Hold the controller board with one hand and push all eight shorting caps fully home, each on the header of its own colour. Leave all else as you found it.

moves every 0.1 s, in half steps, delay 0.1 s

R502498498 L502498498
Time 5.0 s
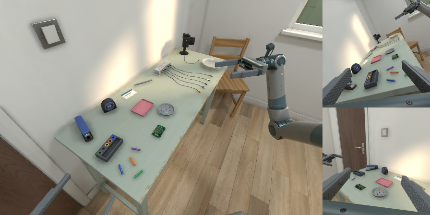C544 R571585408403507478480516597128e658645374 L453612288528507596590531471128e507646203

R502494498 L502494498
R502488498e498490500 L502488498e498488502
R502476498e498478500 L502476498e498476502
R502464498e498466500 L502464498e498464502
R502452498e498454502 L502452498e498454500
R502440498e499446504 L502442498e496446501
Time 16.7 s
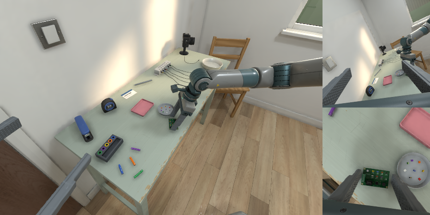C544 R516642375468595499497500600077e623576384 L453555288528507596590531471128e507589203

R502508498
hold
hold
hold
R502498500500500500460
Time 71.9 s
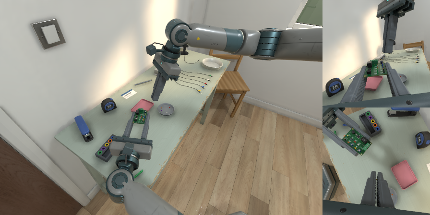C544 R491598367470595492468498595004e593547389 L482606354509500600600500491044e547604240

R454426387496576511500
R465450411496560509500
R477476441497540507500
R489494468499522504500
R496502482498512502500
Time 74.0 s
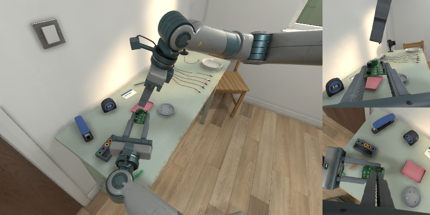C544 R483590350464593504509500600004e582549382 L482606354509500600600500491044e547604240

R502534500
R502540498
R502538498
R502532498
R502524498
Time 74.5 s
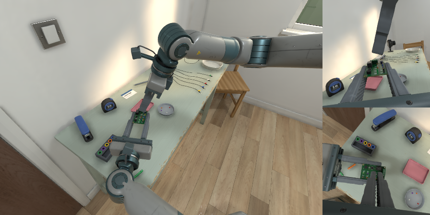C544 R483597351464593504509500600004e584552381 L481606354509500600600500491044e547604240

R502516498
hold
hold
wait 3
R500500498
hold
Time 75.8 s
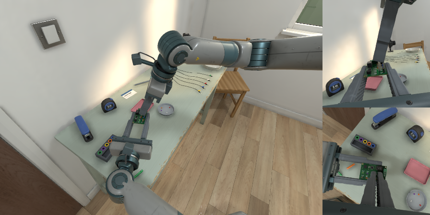C544 R483601350464593504509500600004e584554381 L481606354509500600600500491044e547604240

hold
R502504498
R502504498
hold
hold
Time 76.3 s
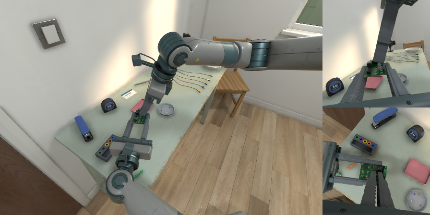C544 R483601350464593504509500600004e584554380 L481607354509501600600500491044e547604240

hold
R502500498
R502498498500500500510
R502498498500500500508
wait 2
R502498498
R502494498
R502488498
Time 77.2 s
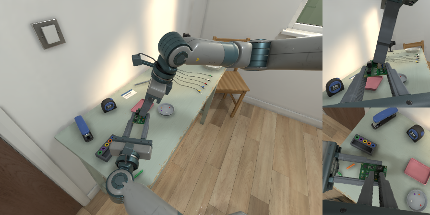C544 R483601351464593504509500600012e585554381 L481606354509500600600500491044e547604240

R502484498
R500484498
hold
hold
hold
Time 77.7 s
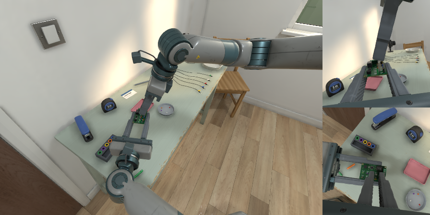C544 R483599351464593504509500600012e584553381 L482606354509500600600500491044e547604240

R502498498502500500488
hold
hold
hold
R502500498
R502506498
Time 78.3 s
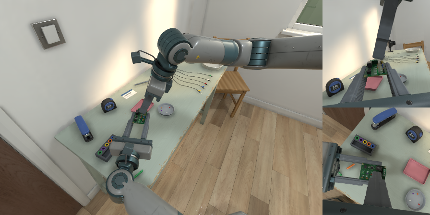C544 R483599351464593504509499600000e584553381 L482606354509500600600500491044e547604240

R502510498
R502512498
R502512498
R502512498
R502512500
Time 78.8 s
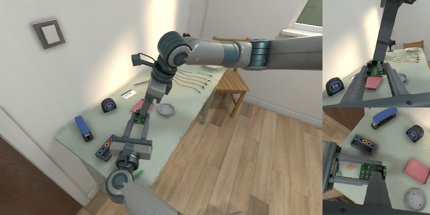C544 R483601350464593504509499600000e584554380 L481607354509501600600500491044e547604240

hold
hold
hold
R502484500
R500464502498504500500
R499452516485520505500
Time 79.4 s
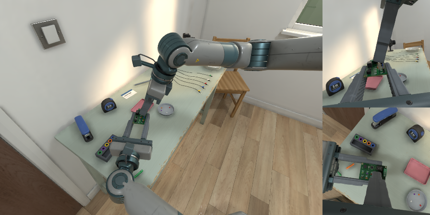C544 R483601351464593504509499600000e584553381 L482606354509500600600500491044e547604240

R497452533470542511500
R497466552454562514500
R495480564446574516510
R495492571440578515500
R493502573435578512514
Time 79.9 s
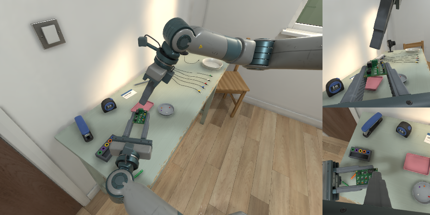C544 R482594359456590494542526587010e592557384 L482606354509500600600500491044e547604240

R493510573433578510500e548554496
R493520571430576507500 L502498498500500498500
R495534571429574505500 L502498498500500490500
R493548573429570501500 L503498497500500480500
R493560573426568499500 L505496497498500460500
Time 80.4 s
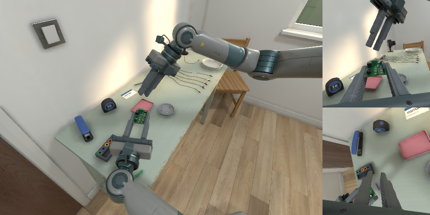C544 R481598375443580479574560531020e602568383 L482606354509500600600497491044e547604240

R493570573424566498500 L505496497496500442500
R495582573423564494500 L507494496494500422500e492500491
R495592573422560490500 L509494496495502407500e492500490
R494596569422556490500 L509494496493502399500
R495594562429550491500 L507492496495500397500
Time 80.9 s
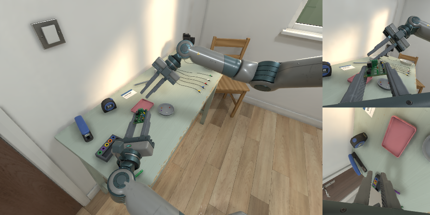C544 R480614391433566466574555461020e601575377 L483606354510500600586450492044e547604239

R497576544447538493500 L505492497494500403500
R499556525468524494500 L505492497494500415500
R500534510485512497500 L505492497495502438500
R500518502 L503492497497502458500e489498496
L502494498499500476500e485500487
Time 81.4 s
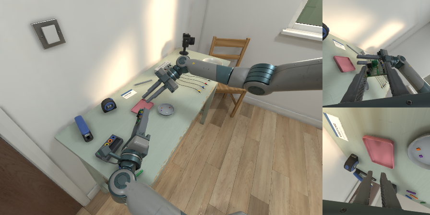C544 R479628399428557462564535432020e595574374 L484605354511500599542409495044e548604240

L500496498499500486500
hold
hold
hold
hold
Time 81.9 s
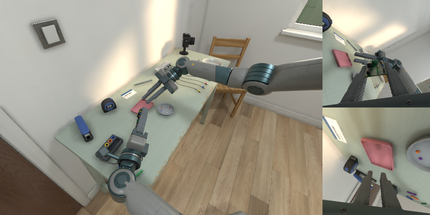C544 R479629399427557462564535432020e595574373 L484605354511500599534406496044e547604238

hold
hold
R501494496
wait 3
R492496471500488500500
R483496448500476502500
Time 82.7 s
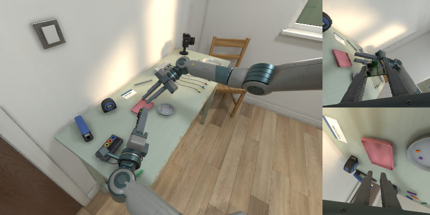C544 R479629398428557461565535432020e594574373 L484605354511500599534406496044e547604238

R476496434502468502500 L501498496
R479498437502468502500
R486496454502476502500
R494494471
R501494484500494500500
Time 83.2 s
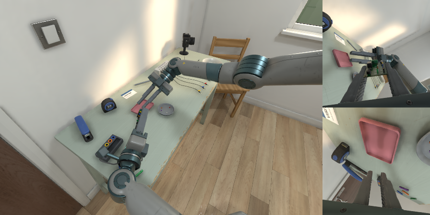C544 R474629388436557449576537446020e581564371 L484605354511500599534406496044e547604238

R504496491
hold
hold
hold
hold
L502496498
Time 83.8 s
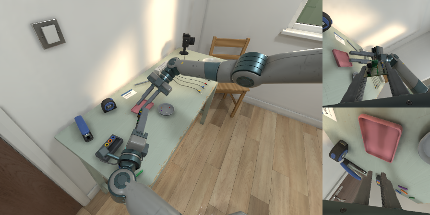C544 R474629388436557448576537447020e579563370 L484605354511500599534406496044e547604238

hold
hold
R505494493
R507494492
hold
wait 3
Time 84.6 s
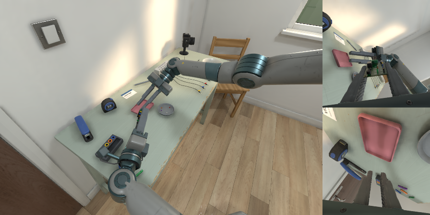C544 R474629387436557448576537447020e581565370 L484605354511500599534406496044e547604238

R507478496502498500500
R514464497510494498500
R533468503534480495500
R555484507560464493500
R570502512577448488500e545504531
R579512514581438485500
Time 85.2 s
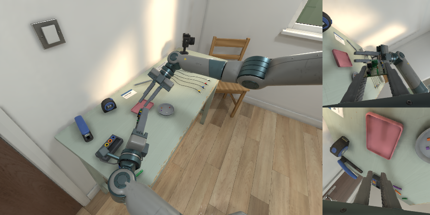C544 R480625389445569454583543465020e591568376 L484605354511500599534406496044e547605238

R581518516577432480500
R582522519574428474500
R582526521569424469500
R582528521562422466500
R578534520554426464500
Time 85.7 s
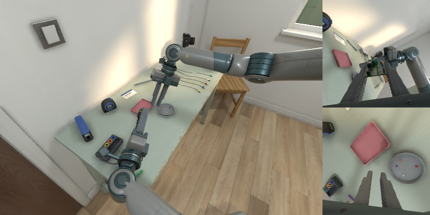C544 R496630392477595480590529532020e594564381 L484605354511500599534406496044e547605238

R567538517546434466500
R547542510529454473500
R526540505
R513530501
R503520497502498500500
